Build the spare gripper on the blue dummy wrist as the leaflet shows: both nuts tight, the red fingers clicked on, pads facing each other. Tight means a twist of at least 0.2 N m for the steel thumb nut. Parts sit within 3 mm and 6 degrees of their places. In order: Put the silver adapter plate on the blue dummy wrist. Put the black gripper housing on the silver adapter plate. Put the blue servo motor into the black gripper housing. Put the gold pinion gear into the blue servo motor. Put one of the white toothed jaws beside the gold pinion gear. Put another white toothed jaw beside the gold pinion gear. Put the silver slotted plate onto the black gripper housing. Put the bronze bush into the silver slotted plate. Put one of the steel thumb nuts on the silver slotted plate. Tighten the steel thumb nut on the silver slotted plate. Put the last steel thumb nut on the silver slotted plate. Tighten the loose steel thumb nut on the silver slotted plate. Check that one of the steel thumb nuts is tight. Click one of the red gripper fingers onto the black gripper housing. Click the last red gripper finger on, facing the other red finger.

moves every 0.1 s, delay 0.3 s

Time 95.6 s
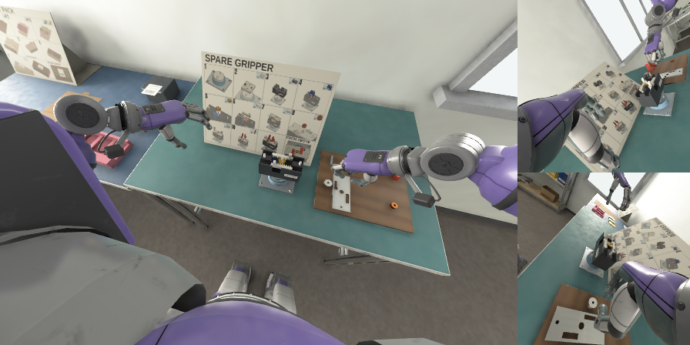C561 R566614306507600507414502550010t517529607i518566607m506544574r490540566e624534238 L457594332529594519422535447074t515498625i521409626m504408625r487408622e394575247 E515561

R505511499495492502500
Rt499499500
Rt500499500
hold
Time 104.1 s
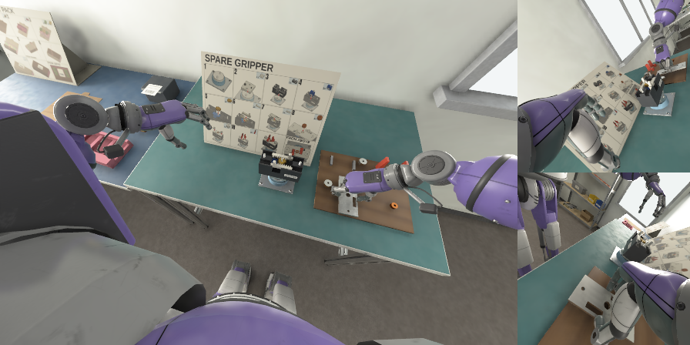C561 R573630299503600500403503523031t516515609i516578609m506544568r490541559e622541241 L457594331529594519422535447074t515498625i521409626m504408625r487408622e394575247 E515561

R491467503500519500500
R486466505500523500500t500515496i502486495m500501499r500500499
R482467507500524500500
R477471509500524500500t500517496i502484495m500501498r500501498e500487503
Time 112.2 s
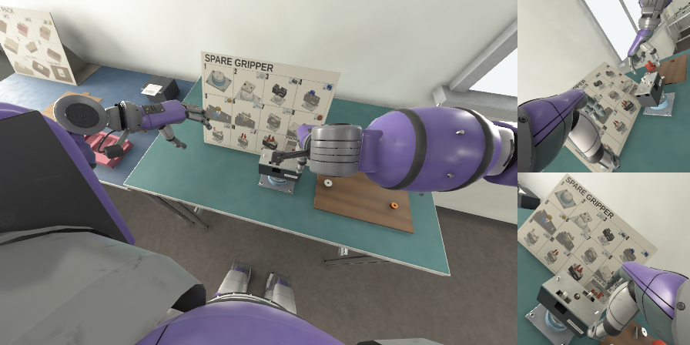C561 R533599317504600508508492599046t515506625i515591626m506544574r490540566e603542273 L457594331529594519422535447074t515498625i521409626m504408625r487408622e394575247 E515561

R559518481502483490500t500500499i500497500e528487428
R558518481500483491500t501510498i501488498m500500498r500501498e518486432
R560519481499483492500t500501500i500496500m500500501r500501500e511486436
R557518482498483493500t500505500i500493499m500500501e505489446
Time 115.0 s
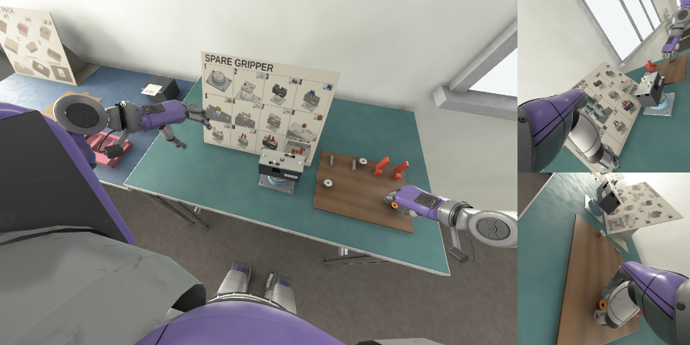C561 R609633293523595520433500574011t515528624i516566625m506544574r490540566e626534216 L457594331529594519422535447074t515498625i521409626m504408625r487408622e394575247 E515561

Rt499503500i500496500
Rt500502499i500498499
Rt501506498i501493498m500500498r500501498
Rt501511496i501489496m500500497r500500497
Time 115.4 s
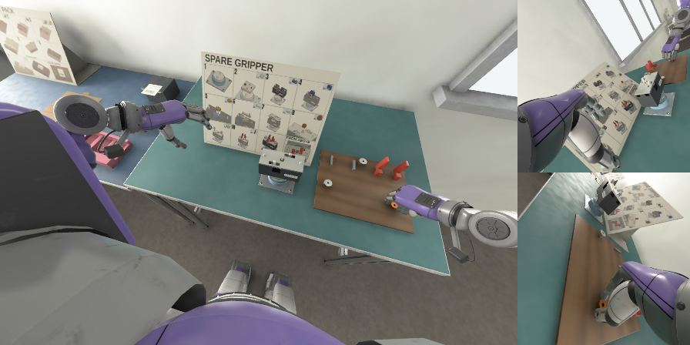C561 R609632293523595520433500574007t516531624i516563625m506544574r490540566e626534216 L457594331529594519422535447074t515498625i521409626m504408625r487408622e394575247 E515561

Rt501512497i502489497m500500497r500500497
R500496500m500500497r500500497
R499492500m500500497r500500497
R492486502m500500497r500500497
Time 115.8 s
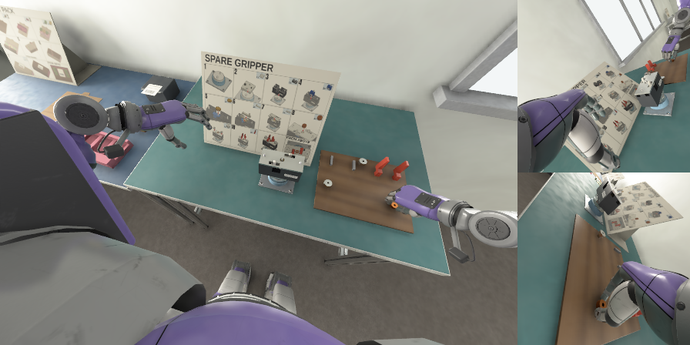C561 R609632293523595520433500574005t515533624i515561625m507544572r490540564e626534215 L457594331529594519422535447074t515498625i521409626m504408625r487408622e394575247 E515561

R482482505500499500500i501489496m500500497r500500497
R470478509500497500500
R461477512500494500500m500500497r500501497
R452476515500493500500
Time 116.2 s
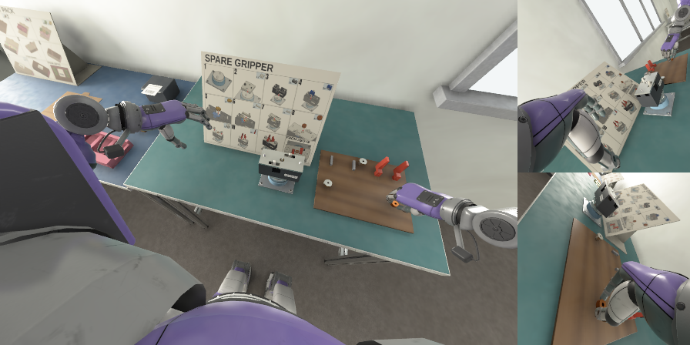C561 R607628293523595520433500574004t515533624i516562625m507544569r490540560e626533214 L457594331529594519422535447074t515498625i521409626m504408625r487408622e394575247 E515561

R448476516500493500500m500500497
R447477516500492500500m500500497r500501499
R447478515501492501500
R445478516501492501500
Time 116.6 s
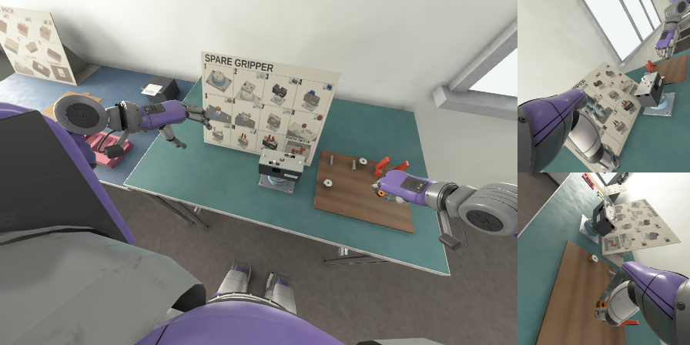C561 R590619299522595522427501568005t515533624i516561625m507544565r490541557e626533216 L457594331529594519422535447074t515498625i521409626m504408625r487408622e394575247 E515561

R446479516500492501500m500501500r499501499
R444478517500492500500
R444479517500492500500e487502550
R443481516501492500500e483500553
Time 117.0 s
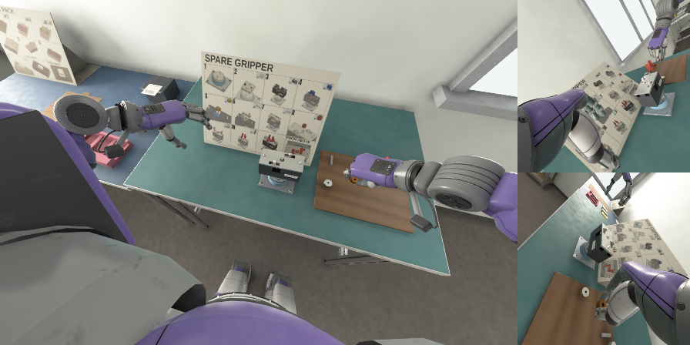C561 R567609306519595525420500559005t515533624i516561625m507544563r490542556e626535228 L457594332529594519422534447074t515498625i521409626m504408625r487408622e394575247 E515561

R446483516501492501500
R447486516500493501500
R451489515500494500500
R458496512501494500500
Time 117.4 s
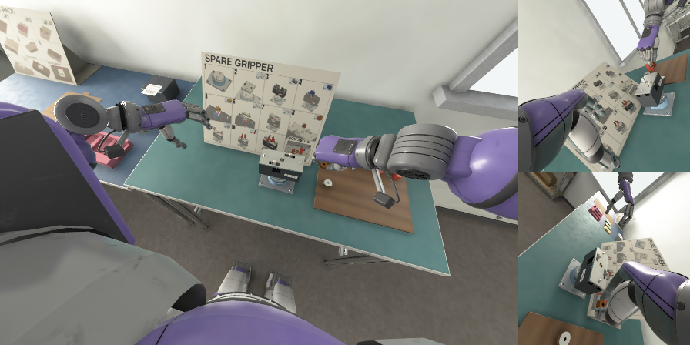C561 R544601313516595528413500550005t515533624i516561625m507545563r489543556e621536248 L457594331529594519422534447074t515498625i521409626m504408625r487408622e394575247 E515561

R465503510501495500500
R476509507500497501500
R486512504500498501500
R495509502
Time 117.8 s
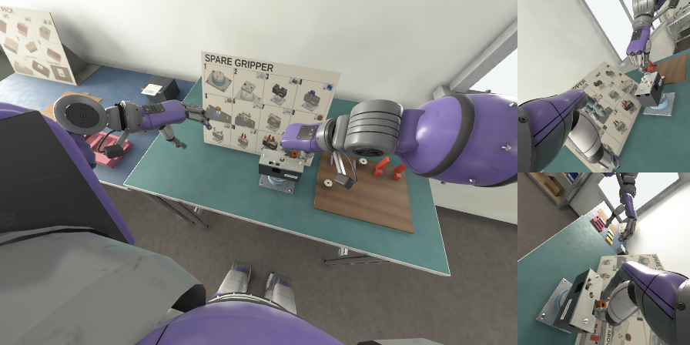C561 R525598318513595529409499542005t515533624i516561625m507545563r489543556e610537266 L457594331529594519422534447074t515498625i521409626m504408625r487408622e394575247 E515561

hold
hold
hold
R500502499501500499500
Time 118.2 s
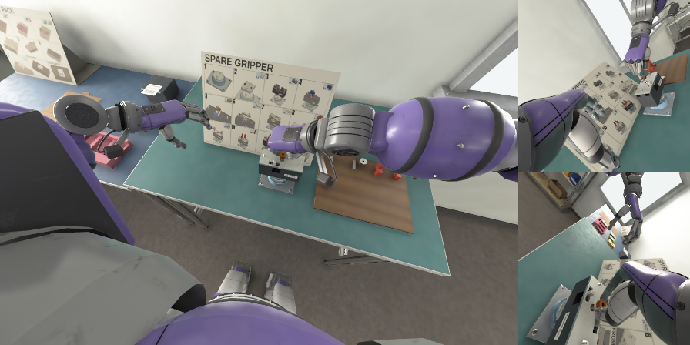C561 R519602320512595529408499540005t515533624i516561625m507545563r489543556e605541272 L457594331529594519422534447074t515498625i521409626m504408625r487408622e394575247 E515561

R500504499501500498500
R500505499
R500504500
R500504500
R500504500
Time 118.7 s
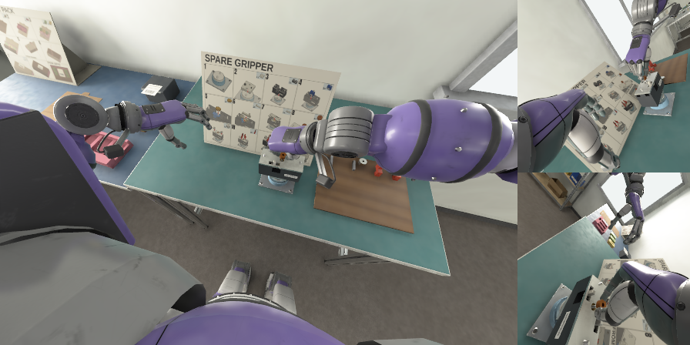C561 R519602320513594530408500540005t515533624i516561625m507545563r489543556e604542272 L457594331529594519422535447074t515498625i521409626m504408625r487408622e394575247 E515561

R500504499
R500503500
R500503500
R500503500
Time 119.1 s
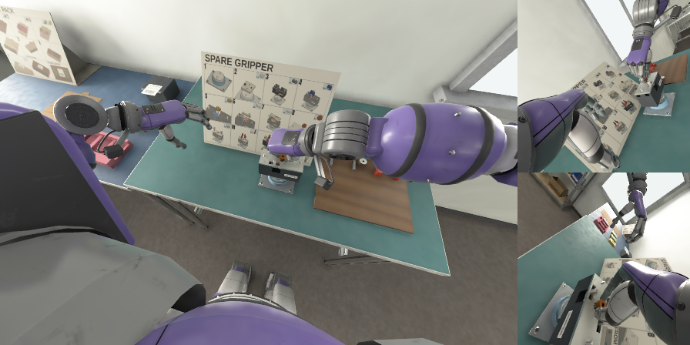C561 R519604320513594530408500540005t515533624i516561625m507545563r489543556e604543272 L457594331529594519422535447074t515498625i521409626m504408625r487408622e394575247 E515561

hold
hold
Rt501506499i501495499
Rt501500500i500499500
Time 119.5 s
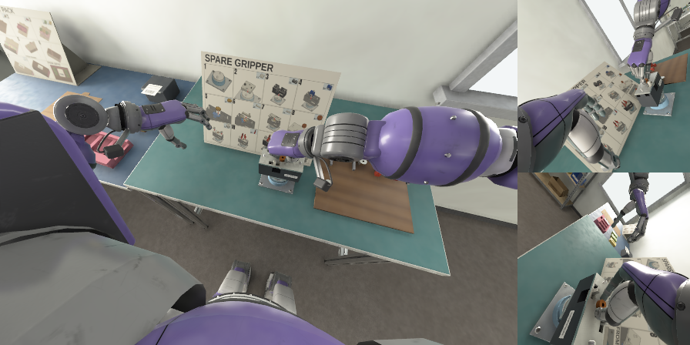C561 R519605320513594530408500540005t515533624i516561625m507545563r489543556e604544272 L457594331529594519422535447074t515498625i521409626m504408625r487408622e394575247 E515561

Rt500499500i500501500
Rt500498500i500501500
Rt500498500i500502500
Rt501497500i500503500
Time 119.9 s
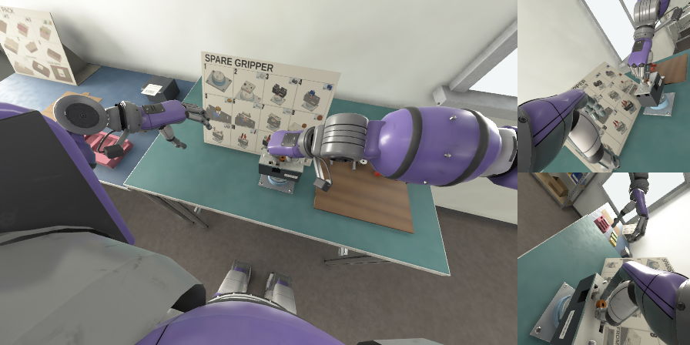C561 R519605320513594530408500540006t515532624i515562625m507545563r489543556e604544272 L457594331529594519422535447074t515498625i521409626m504408625r487408622e394575247 E515561

Rt501493500i500506500m500498503r500499504
Rt501493500i500507500m500499503r500499505
Rt500493500i499507500m500498507r501499505
Rt500495500i499505500m499500506r501499505
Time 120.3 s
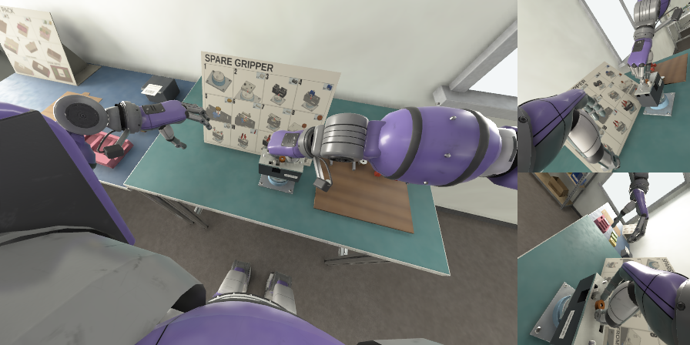C561 R519605320513594530408500540009t515530624i516564625m507545563r489543556e604544272 L457594331529594519422535447074t515498625i521409626m504408625r487408622e394575247 E515561

R500497500t500498501i499502501m499500507r501498506e500495501
R500491500t501504500i501498500r500499504e501491501
R500482500t501510499i501492499m500501500r499500500e502487502
R500477500t501513498i501489498m500500497r500500497e503485502
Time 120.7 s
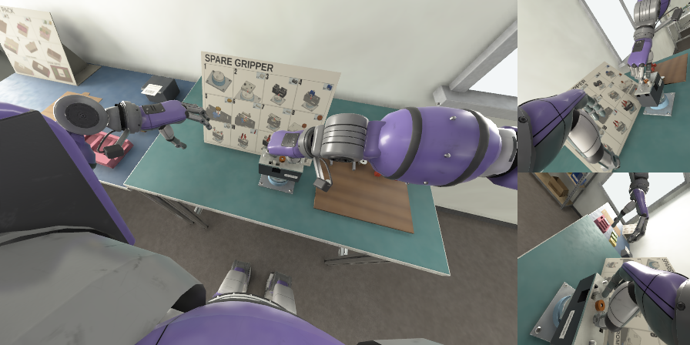C561 R519605320513594530408500540019t515523624i515572625m506543571r490541563e604544272 L457594331529594519422535447074t515498625i521409626m504408625r487408622e394575247 E515561

R500480500t500499500i500501500m500500501r500500501
R500489500t499494501i499503501m500500502
R500497500
Rm500500501
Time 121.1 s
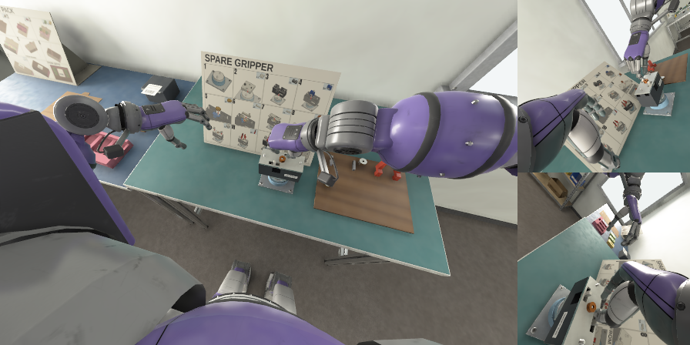C561 R519598320513594530408500540006t516533623i516564624m506543571r490540564e605539272 L457594331529594519422535447074t515498625i521409626m504408625r487408622e394575247 E515561

Rm500500501
Rt500498501i500502501m500500502
Rt500491501i501508501m500500510
Rt500478502i504521502m498514534
Rt501472500i504527500m499543547
